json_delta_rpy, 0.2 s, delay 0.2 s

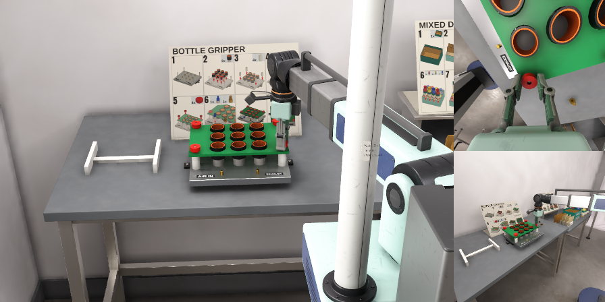R 687 196 114, 0 0 -100, 95 -32 0, 29. Camera -847 385 923, 88 -2 -48, -4 -100 -3

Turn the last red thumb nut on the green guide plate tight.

{"arm": {"rotation": {"roll": 0.0, "pitch": 0.0, "yaw": -24.4}, "grip": 0.19}}
